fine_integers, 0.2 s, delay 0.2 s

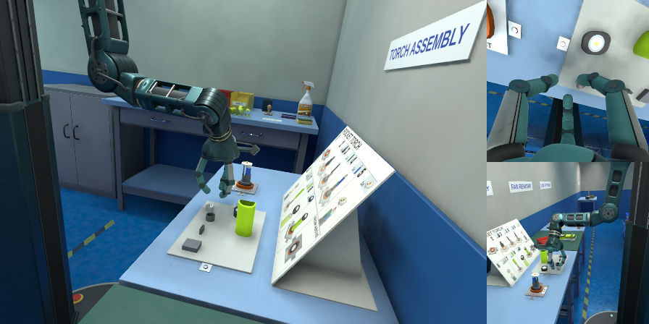R 373 -122 55, 0 0 -100, -66 -75 0, 36, tips 0 -27 153, 23 13 152, -23 13 152. Base. Camera 197 -768 361, 34 89 -31, 94 -32 11
37329,-12208,5549,-29357,11175,43,3638,0,-2660,15262,2292,1323,15213,-2285,1320,15247,0,0,0

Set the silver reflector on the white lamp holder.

34958,-14517,4283,-29493,10869,11,3680,0,-2647,15252,2238,1350,15213,-2359,1362,15275,-1,0,-3
